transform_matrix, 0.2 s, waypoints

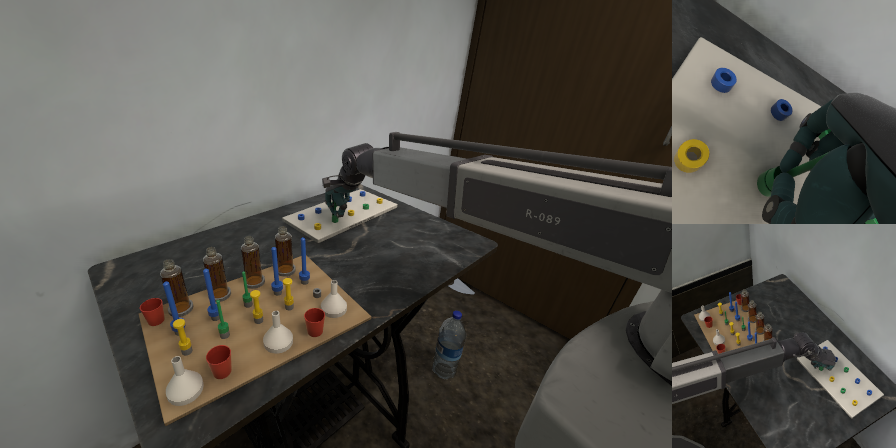R 818 82 34, -5 -1 -100, 100 -2 -5, 0, tips 18 39 102, 21 54 101, 7 32 71, -8 29 65, -17 31 57. Base. Camera 14 493 499, 78 -40 -48, -45 -89 1
matrix: 0.020 0.999 -0.047 0.818 1.000 -0.020 -0.005 0.082 -0.006 -0.047 -0.999 0.034; gripper: 0.000; thumb: 0.018 0.039 0.102; index: 0.021 0.054 0.101; middle: 0.007 0.032 0.071; ring: -0.008 0.029 0.065; little: -0.017 0.031 0.057
base: 0.000 0.000 0.000

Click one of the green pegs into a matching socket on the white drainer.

matrix: 0.034 0.998 -0.057 0.818 0.999 -0.035 -0.004 0.082 -0.006 -0.056 -0.998 0.036; index: 0.020 0.055 0.102; ring: -0.008 0.029 0.066; little: -0.016 0.031 0.058
base: 0.001 0.000 0.000
